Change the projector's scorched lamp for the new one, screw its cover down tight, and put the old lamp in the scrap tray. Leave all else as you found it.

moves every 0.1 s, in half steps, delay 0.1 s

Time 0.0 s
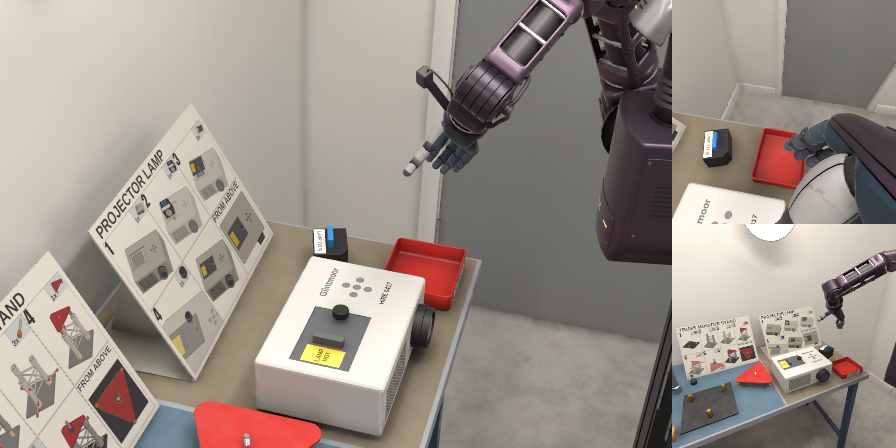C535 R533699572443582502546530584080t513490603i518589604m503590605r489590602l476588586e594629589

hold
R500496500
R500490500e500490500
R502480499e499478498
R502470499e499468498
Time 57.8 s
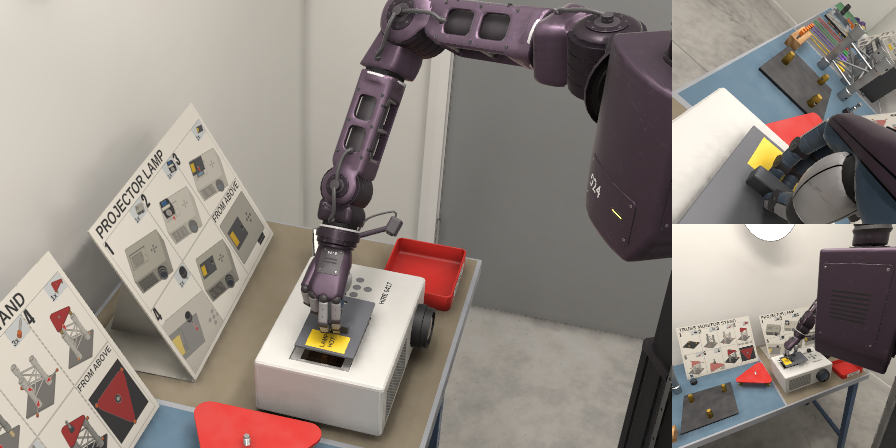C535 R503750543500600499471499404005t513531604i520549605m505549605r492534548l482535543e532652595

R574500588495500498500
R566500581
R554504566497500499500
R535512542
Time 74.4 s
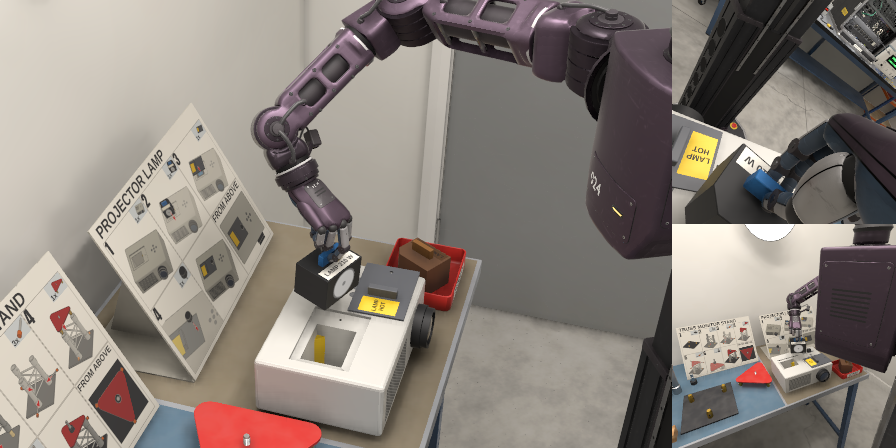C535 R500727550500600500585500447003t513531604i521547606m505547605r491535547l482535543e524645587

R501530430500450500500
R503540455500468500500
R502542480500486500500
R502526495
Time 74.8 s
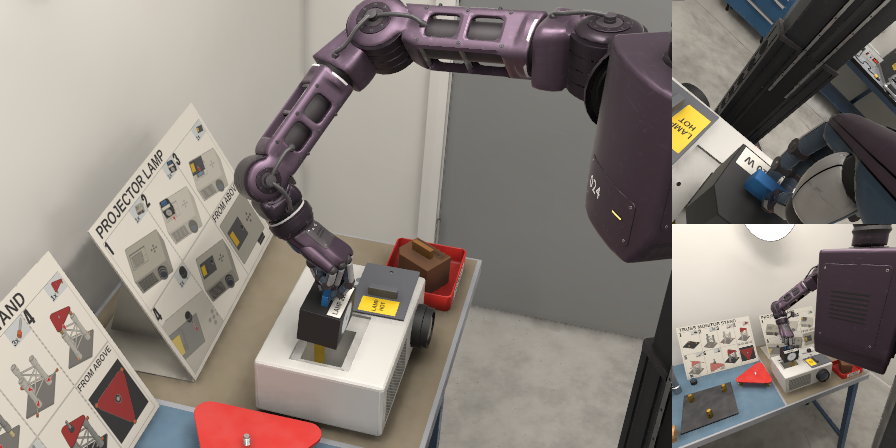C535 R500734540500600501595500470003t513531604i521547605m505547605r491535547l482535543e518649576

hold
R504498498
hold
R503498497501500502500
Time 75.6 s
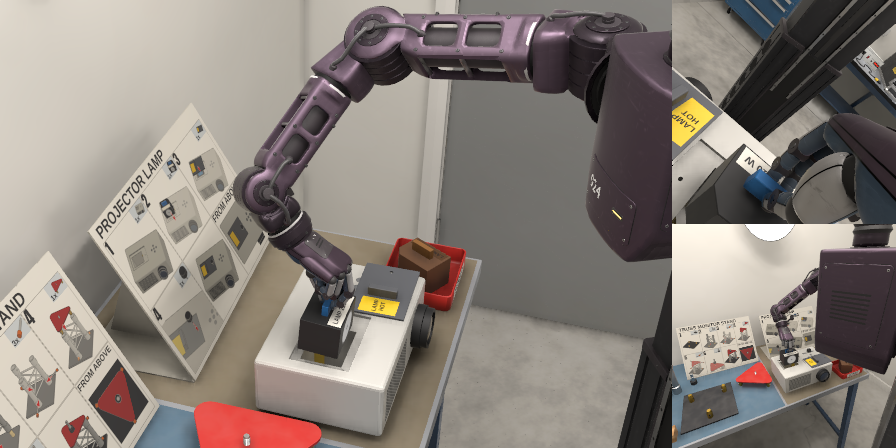C535 R500737539505600498595494470003t513531604i520547606m505547605r491536547l482535543e517654572

R499534498
R503528497
R504512498500500500500
hold
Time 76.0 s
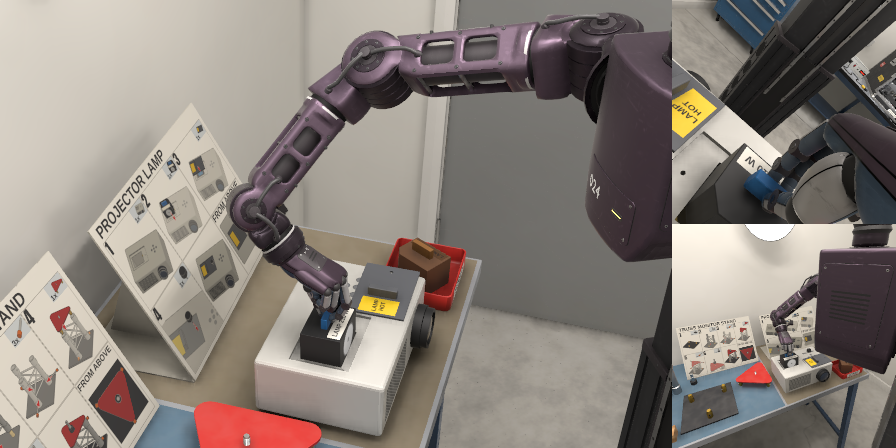C535 R500743539509599496595490470003t513531604i520547606m505547605r491536547l482535543e516660569

hold
hold
R501522497
R501548497
R504564498
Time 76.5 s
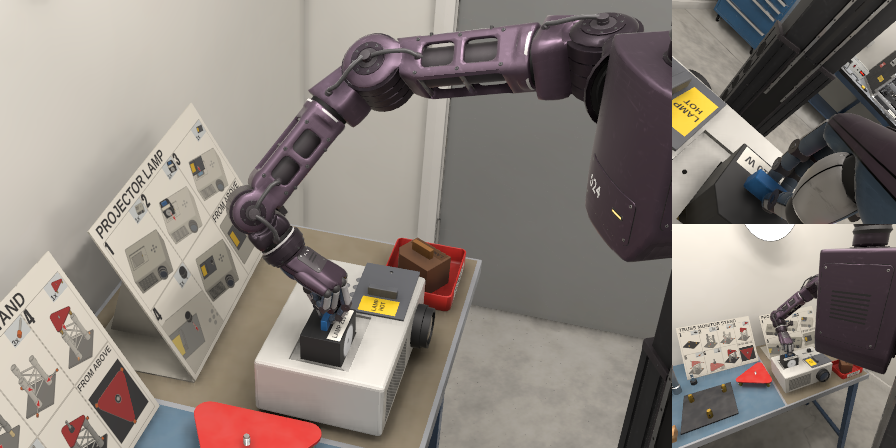C535 R499747539510599496595490470003t513531604i520547606m505547605r491536547l482535543e517664566

R504566498
R501552497
R501534497
R502518499
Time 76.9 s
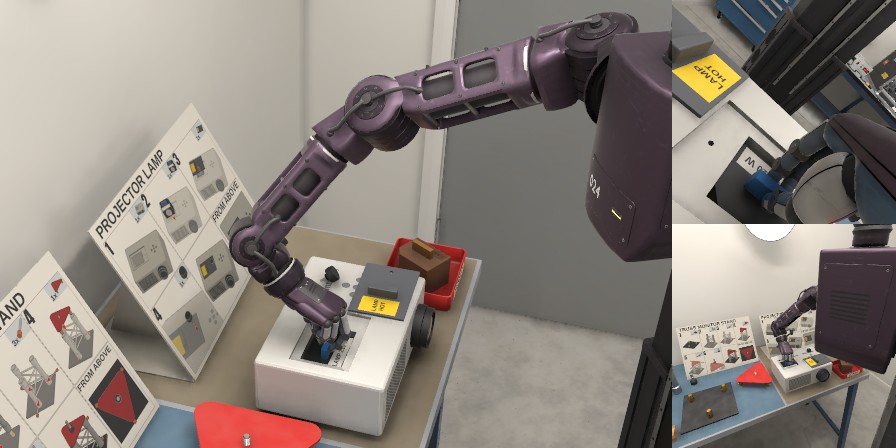C535 R499759539510599496595489470003t513531604i520547606m505547605r491536547l482535543e518674558

hold
hold
Rt504531483i496480490m499482489
R502500499t501512496i499493497m500494497
Rt500499500i500501500m500501500
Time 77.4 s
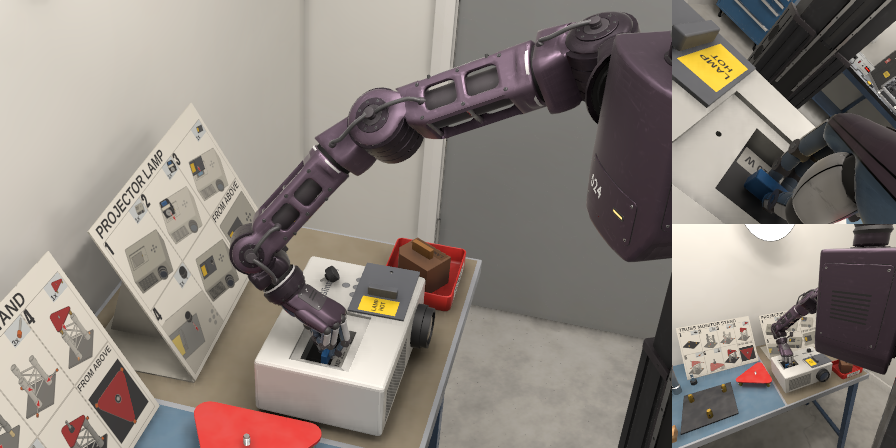C535 R500760539509599496595490470003t513531604i520547606m505547605r491536547l482535543e519675557

R502496499t500497500i500503500m499503500
R502476499t500496500i500505500m499505500
R502454499t500493500i500508500m500507500r500500501l500500501
R503436501t500495500i500506500m501505500r500498506l500498505e488440540
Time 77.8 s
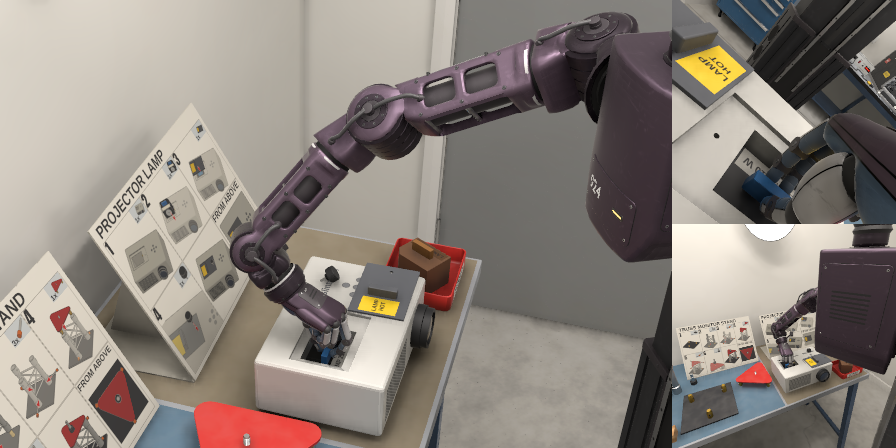C535 R499759539509599496595490470010t513528604i520550606m504551605r491536547l482535543e518673559

R505432502500504500500i500503500r500498505
R513450510502520499500t500500501r500499502l500499502
R521472519504536500500i500499500r500500502l501500501
R528488531504554500500t500501500l501500501
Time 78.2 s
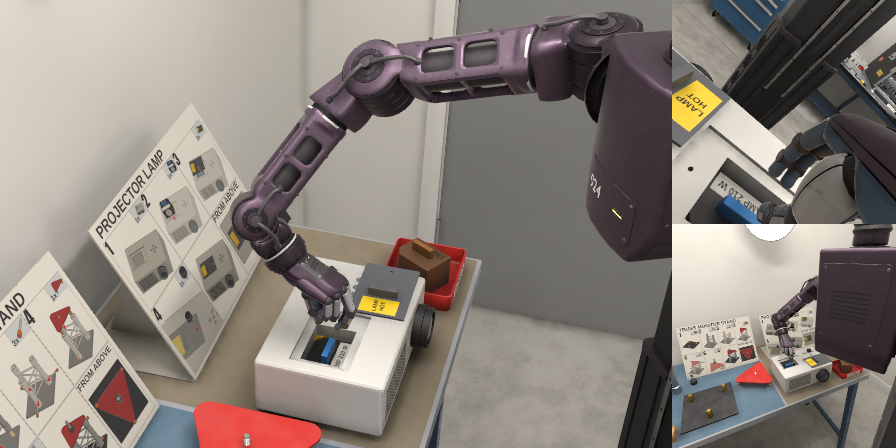C535 R501746541509600496592491461020t513523605i520556606m505555605r491534552l482533547e518660573

R534496540507566501500r500500503
R539500542507570501500l500500501
R539498540505570502500l500500501
R539500540505570502500r500500501l500500501
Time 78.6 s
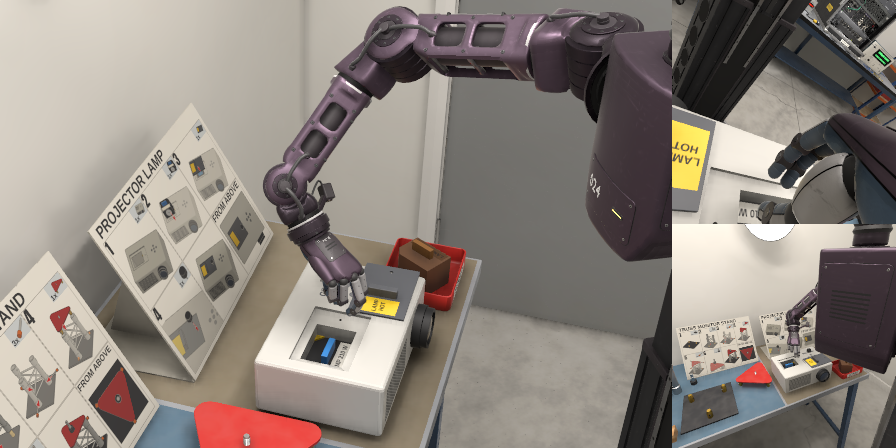C535 R507745549506600498568494427019t513524604i520555606m505555605r491534555l482533549e526656587

R537500541505570502500
R537500541503570503500
R537500541504570505500
R536500539504570505500
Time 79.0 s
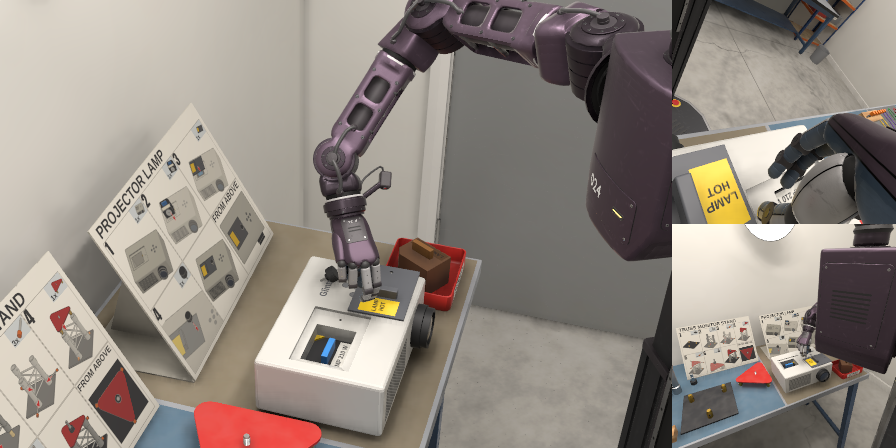C535 R514745558503600499522498402019t513524604i520555606m505555605r491534555l482533550e542652602

R533500536502564504500
R524508527502548504500
R515514515501528502500
R507510506500514500500
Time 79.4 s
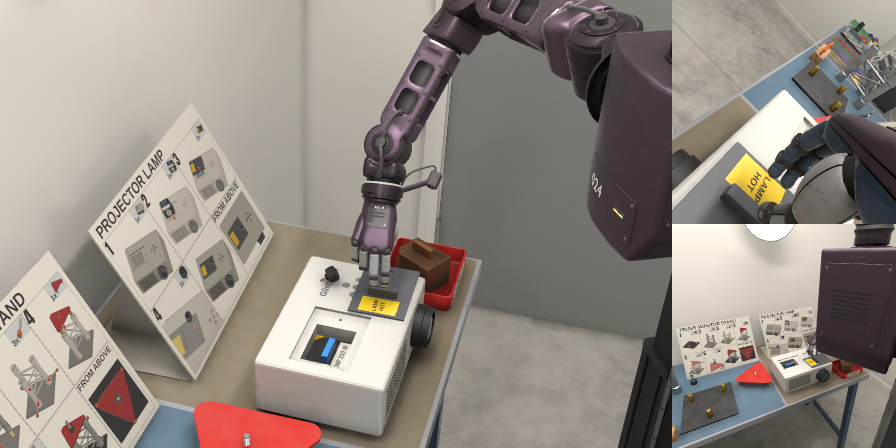C535 R521746566500600500476500403019t513524604i520555606m505555605r491534555l482533550e556649610

R500504500
hold
hold
R500510500500496500500
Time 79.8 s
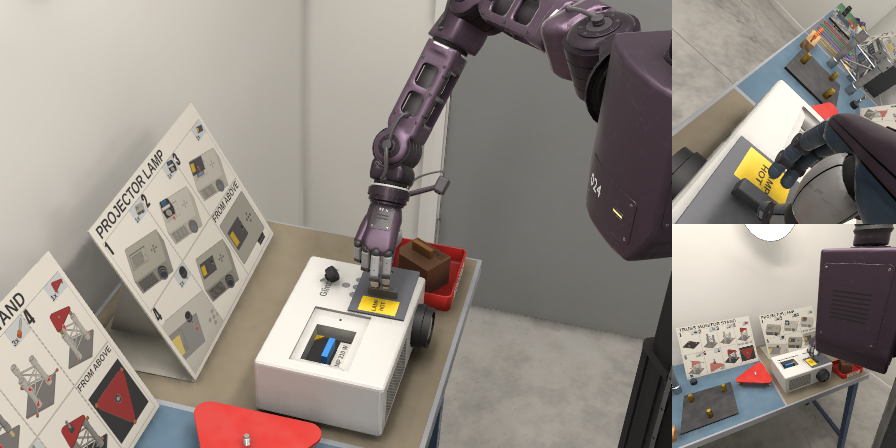C535 R521748567500600500470500405019t513524604i520555606m505555605r491534555l482533550e557650611

R500522500500494500500
R501528497
R500524496501498502500
R501514497
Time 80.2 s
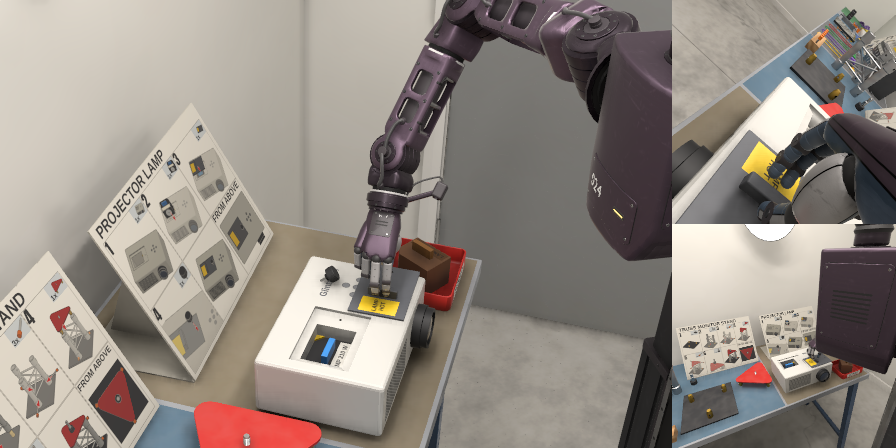C535 R521752567500600500473500404019t513524604i520555606m505555605r491534555l482533550e555652609

hold
hold
hold
Rt500509500i498491500m498492500
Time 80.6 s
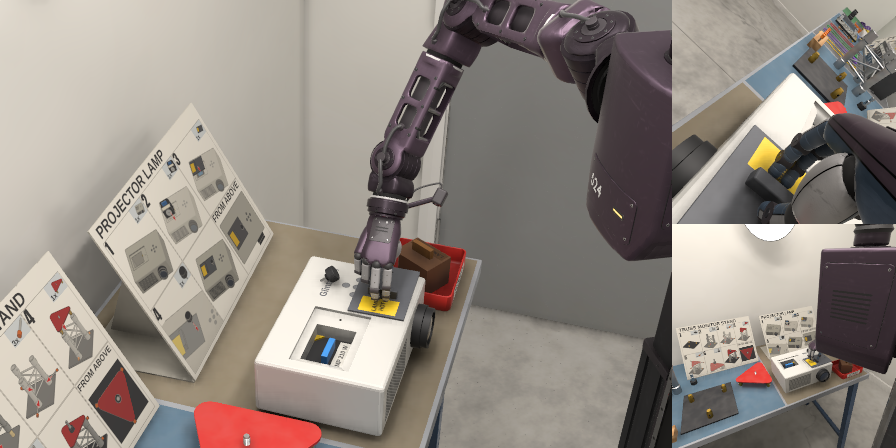C535 R522753567499600500473500404019t513524604i520555606m505555605r491534555l482533550e555654609

R499500498
Ri498492499
Rt501507499i499493498
Rt501511498i499490497m500495498
Rt501515496i499487495m500494497
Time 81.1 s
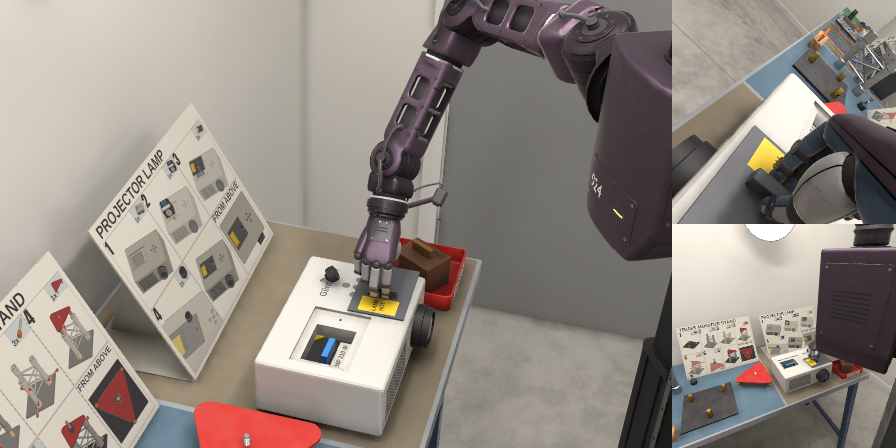C535 R521753567499600500473500404008t513528605i518549606m503550606r491534555l482533550e555654609

Rt501519495i499486495m500493497
Rt502522493m500492496
Rt502525490m501491495
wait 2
R497484493
R491470484
R473474461
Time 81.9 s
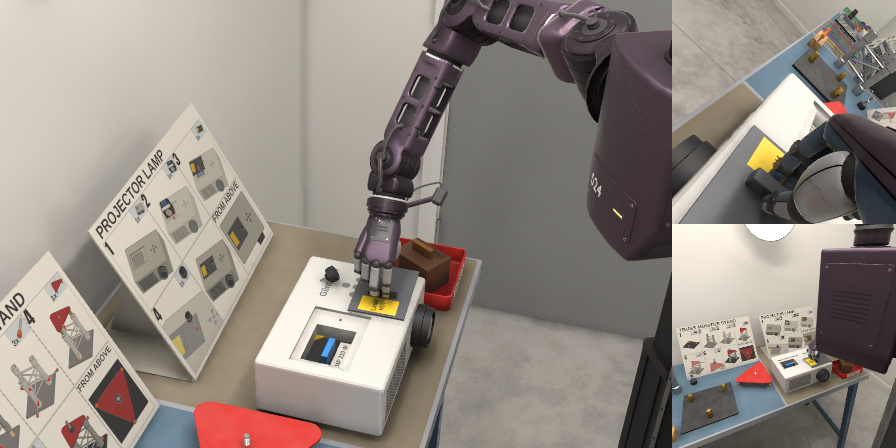C535 R521752567499600500473500404006t512530606i519549607m504549606r491534555l482533550e555653609

R455488439
R442498425500502500500
R435500419
R437498418500502500500
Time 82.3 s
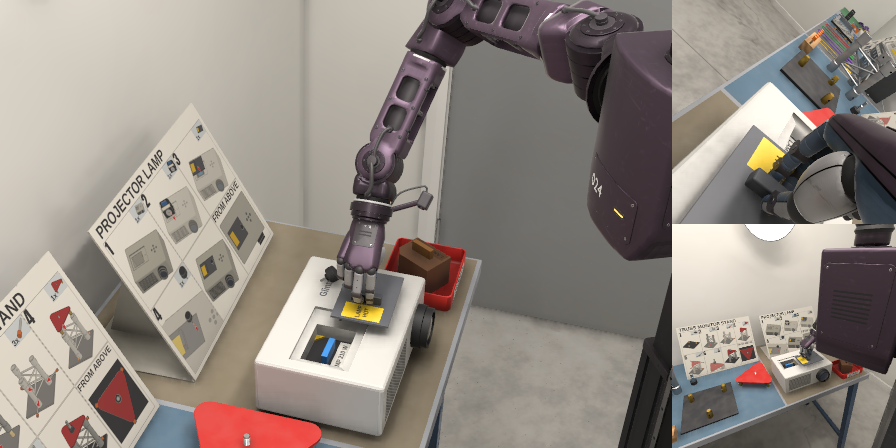C535 R511750554499600500472500404006t512530606i519549607m504549606r491534555l482533550e542653602

R444498424
R459506444
R476514464
R491510484500502500500
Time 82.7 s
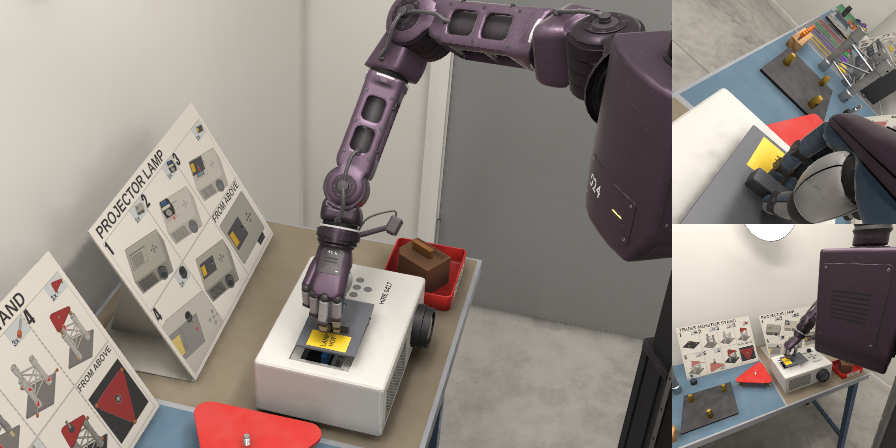C535 R500751540500600500472500404006t512530606i519549607m504549606r491534555l482533550e531655592

hold
R502498499501500502500
hold
hold
